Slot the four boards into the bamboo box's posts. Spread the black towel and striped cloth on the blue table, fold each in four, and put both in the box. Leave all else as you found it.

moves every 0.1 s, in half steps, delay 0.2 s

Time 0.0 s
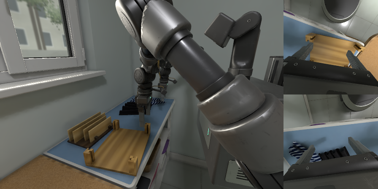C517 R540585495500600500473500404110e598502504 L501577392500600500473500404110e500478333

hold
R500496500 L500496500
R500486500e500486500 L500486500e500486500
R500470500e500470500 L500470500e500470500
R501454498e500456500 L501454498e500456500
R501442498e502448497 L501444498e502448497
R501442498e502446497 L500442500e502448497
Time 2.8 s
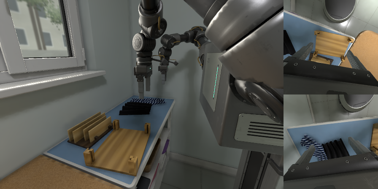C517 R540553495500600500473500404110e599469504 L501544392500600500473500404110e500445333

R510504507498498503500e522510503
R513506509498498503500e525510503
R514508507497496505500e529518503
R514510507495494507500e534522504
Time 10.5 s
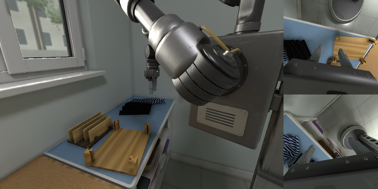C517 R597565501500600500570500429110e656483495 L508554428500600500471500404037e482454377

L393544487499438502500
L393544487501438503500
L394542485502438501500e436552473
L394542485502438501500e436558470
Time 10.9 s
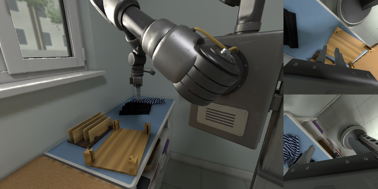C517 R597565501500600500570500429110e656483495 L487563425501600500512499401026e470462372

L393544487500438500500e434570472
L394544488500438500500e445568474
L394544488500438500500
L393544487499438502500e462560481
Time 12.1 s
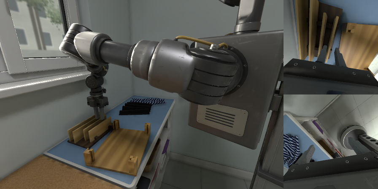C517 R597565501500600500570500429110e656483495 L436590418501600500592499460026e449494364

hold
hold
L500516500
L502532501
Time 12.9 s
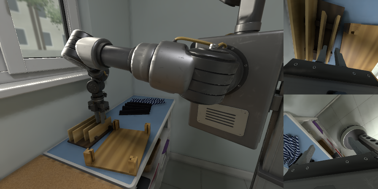C517 R597565501500600500570500429110e656483495 L436597419500600500591500460026e448500365

L500526500
L500510500
hold
L501500498
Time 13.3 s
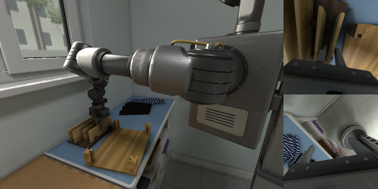C517 R597565501500600500570500429110e656483495 L436604419500600500591500460026e448505366

hold
L500500500500500500474
hold
hold
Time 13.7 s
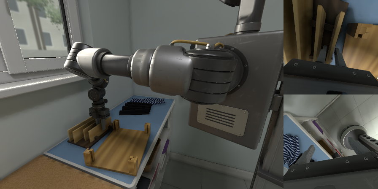C517 R597565501500600500570500429110e656483495 L436604418500600500591500460026e448505365

hold
hold
hold
hold
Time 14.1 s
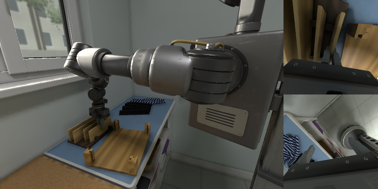C517 R597565501500600500570500429110e656483495 L436604419500600500591500460008e448505366

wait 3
L500486500
L500462500
L500428500
L501400498
L507394500500492500500
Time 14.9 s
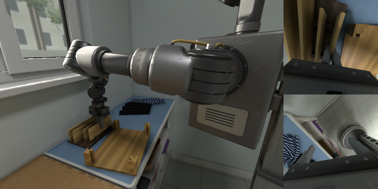C517 R597565501500600500570500429110e656483495 L436596419500600500591500460008e448501364

L519414501500478500500
L530448502498466499500
L534478504498460499500
L537494506500458500500
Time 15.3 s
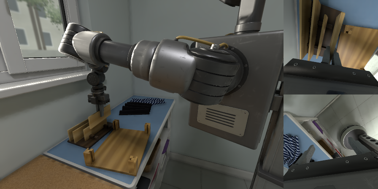C517 R597565501500600500570500429110e656483495 L439581419500600500596500471008e448491362

L538500504500456500500
L541498504501456498500e502498504
L539500503501456498500e505488506
L538500504500458500500
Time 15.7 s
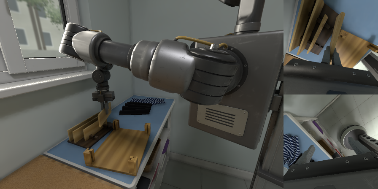C517 R597565501500600500570500429110e656483495 L447581420500600500600500503008e448492362

L538500504500456500500
L540500506500456500500
L538498504500456500500e508494510
L538498504500458500500e511486512
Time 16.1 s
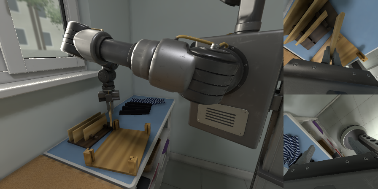C517 R597565501500600500570500429110e656483495 L455581421500600500595500532008e449491363

L538498504500458500500e509490511
L541500504500458500500e505504511
L538500504498456499500e503508509
L538500504499456497500e508498513
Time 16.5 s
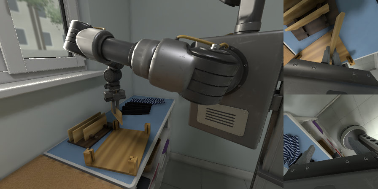C517 R597565501500600500570500429110e656483495 L461581422500600500584500554008e451490366

L537500503500456500500e513486514
L541498504500456500500e511488512
L541498504500456500500e510498514
L538498504500456500500
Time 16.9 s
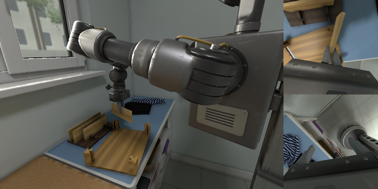C517 R597565501500600500570500429110e656483495 L468581423500600500565500576008e453489368

L537502503500456500500
L538504504500458500500e515494520
L537508503500460500500e517492521
L529518503500468500500e512502518
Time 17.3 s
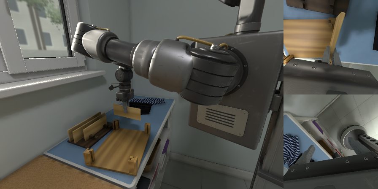C517 R597565501500600500570500429110e656483495 L476581423500600500540500592008e454489371

L519534501500480500500e503524514
L507538500500490500500e499526509
hold
L500506500
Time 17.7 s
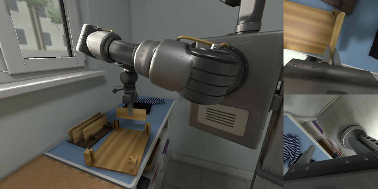C517 R597565501500600500570500429110e656483495 L480586424500600500525500597008e456492374

hold
L503498499500500500500
L500500500
L500506500
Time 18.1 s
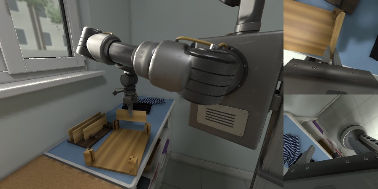C517 R597565501500600500570500429110e656483495 L480587424500600500525500597008e456492374

L502510501
L503516502
L502520501
L500534500
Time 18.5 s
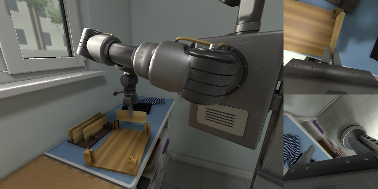C517 R597565501500600500570500429110e656483495 L480589424500600500525500597008e456494375

L501546498
L500556500
L500558500
L500548500
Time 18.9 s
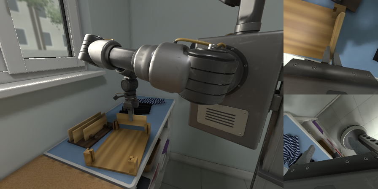C517 R597565501500600500570500429110e656483495 L480597424500600500525500597008e456500376

L501532498
L500514500
hold
hold
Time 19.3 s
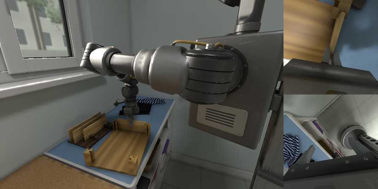C517 R597565501500600500570500429110e656483495 L480604424500600500525500597008e456505377

hold
L500504500500500500518
hold
hold
hold
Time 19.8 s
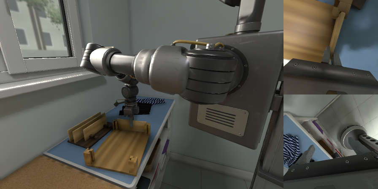C517 R597565501500600500570500429110e656483495 L481604424500600500525500597016e456505377

L500494500
L501474498
L498450499500502500500
L486426500500512500500e497438483
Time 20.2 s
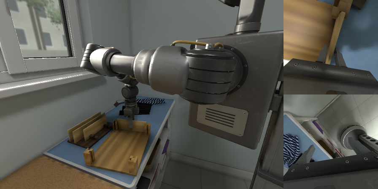C517 R597565501500600500570500429110e656483495 L481602424500600500525500597026e456504377

L472420498500526500500
L449442496500546500500
L432474497498564499500
L419498498498572499500
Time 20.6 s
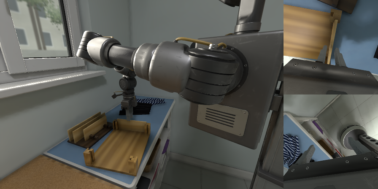C517 R597565501500600500570500429110e656483495 L474589424500600500545500589026e455493373

L418504499500576500500
L419504498500576500500
L420500496502576501500
L420500496502576501500e492502490
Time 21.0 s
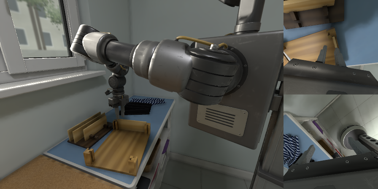C517 R597565501500600500570500429110e656483495 L458590424500600499582500557026e453491370

L419502498502576501500e489512488
L417504497500576500500e490520493
L417504497500576500500e492522494
L420502496500576500500e496522502
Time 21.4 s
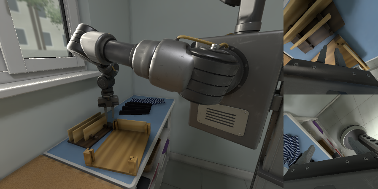C517 R597565501500600500570500429110e656483495 L445590423500600500599500517026e451493368

L423502496500574500500e500522507
L435500499502562501500e500520507
L452502499502546501500e502516508
L474502499502524501500e499512502
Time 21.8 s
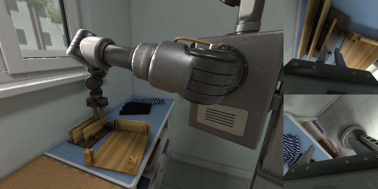C517 R597565501500600500570500429110e656483495 L429590422500600500594500467026e451497369

L491500499500510500500
hold
hold
hold
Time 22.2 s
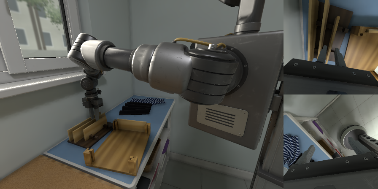C517 R597565501500600500570500429110e656483495 L427590422501600500592499460026e451498369

L500516500
L500534500
L500550500
L500554500
L500552500
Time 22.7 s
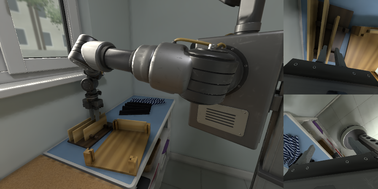C517 R597565501500600500570500429110e656483495 L427596422501600500592499460026e451502370

L500542500
L500526500
hold
hold
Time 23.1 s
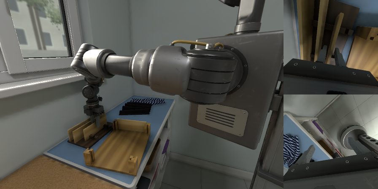C517 R597565501500600500570500429110e656483495 L427604422501600500592499460026e451508371

hold
L501500498500500500474
hold
hold
hold
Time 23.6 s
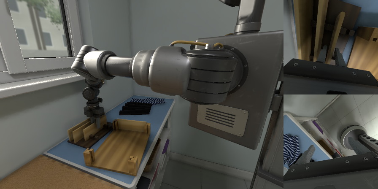C517 R597565501500600500570500429110e656483495 L427604422500600500592500460019e451508371

hold
hold
hold
hold
hold
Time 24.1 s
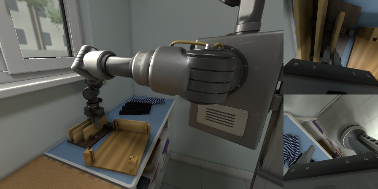C517 R597565501500600500570500429110e656483495 L427604422500600500592500460008e451508371

hold
L500496500
L500474500
L500446500
L500410500
L502392497500498500500
L510402482500486500500
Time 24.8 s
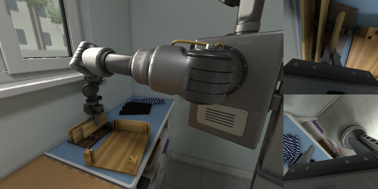C517 R597565501500600500570500429110e656483495 L427596422500600500592500460008e451502370

L519430465500474500500
L525464449500464500500
L527486443500458500500
L531498441498456499500
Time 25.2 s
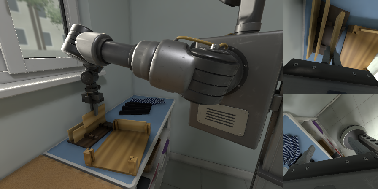C517 R597565501500600500570500429110e656483495 L431581416500600501597501477008e448491361

L532500442498456499500
L532498442498456499500
L532500442500456500500
L530500443500456500500e487488445
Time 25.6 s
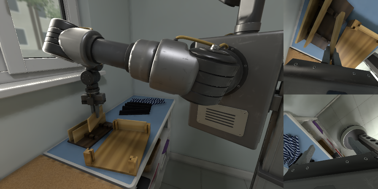C517 R597565501500600500570500429110e656483495 L436581406500600500600500502008e443491349

L531500441501456498500e490482447
L532500442499456497500
L532500442498456499500
L531500444498458499500
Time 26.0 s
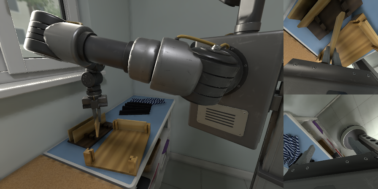C517 R597565501500600500570500429110e656483495 L442581395500600500595500531008e440489338

L530498443500458500500
L530498443500456500500e495498451
L531498441500456500500e500486454
L532500442498456499500e500484454
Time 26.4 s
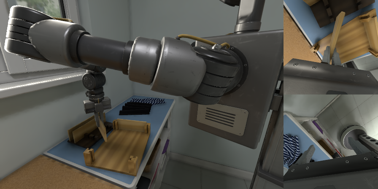C517 R597565501500600500570500429110e656483495 L449581383500600500580500560008e439490328

L532500442498456499500e500492454
L532500442498456499500e498500453
L530500443500456500500e500502451
L531500444500456500500
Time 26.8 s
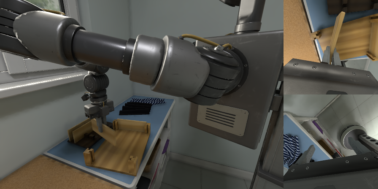C517 R597565501500600500570500429110e656483495 L454581373500600500562500578008e439489319

L531502444500458500500
L531504444500458500500
L528512449498462499500
L519528462498472499500
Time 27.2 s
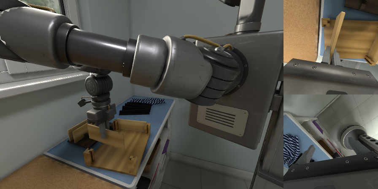C517 R597565501500600500570500429110e656483495 L460581362499600501537500593008e439490310

L510540478498484499500
L504532491
hold
hold
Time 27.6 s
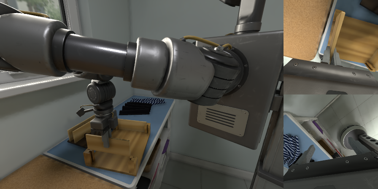C517 R597565501500600500570500429110e656483495 L463587357500600499524500597008e438494308

L502498501
hold
hold
L501504503
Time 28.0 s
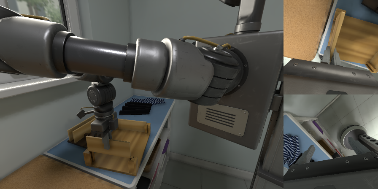C517 R597565501500600500570500429110e656483495 L463587357500600500524500597008e438495308

L502510504502502501500
L503516502
L502520501
L500534500e496516509
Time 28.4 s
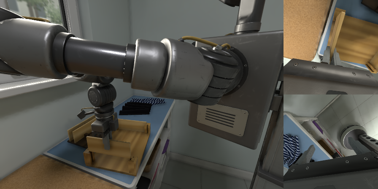C517 R597565501500600500570500429110e656483495 L463589358500600500525500597008e438496309

L500548500
L500558500
L500556500
L500546500
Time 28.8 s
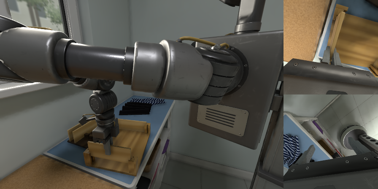C517 R597565501500600500570500429110e656483495 L463597358500600500525500597008e437501311

L500532500
L500516500
hold
hold
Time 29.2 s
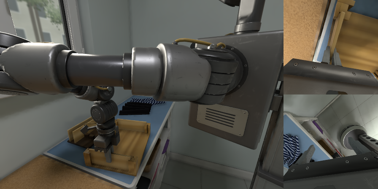C517 R597565501500600500570500429110e656483495 L463604358500600500525500597008e436505312

hold
L500504500500500500521
hold
hold
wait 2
